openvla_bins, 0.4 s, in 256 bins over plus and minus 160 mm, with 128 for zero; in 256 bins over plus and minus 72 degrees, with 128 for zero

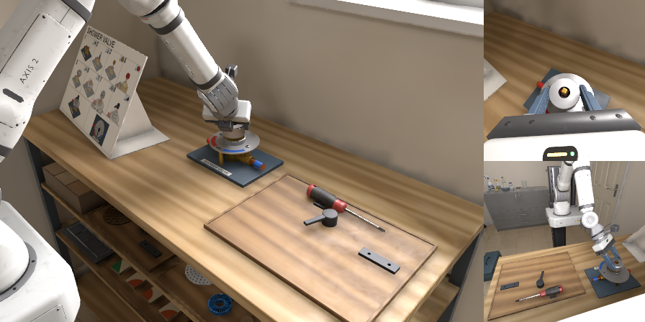R -22 -96 1165, 13 23 96, 99 7 -15, 58. Base. Camera 639, -1 -85 -52

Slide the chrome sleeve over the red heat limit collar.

127 134 132 128 128 128 113 128 128 128
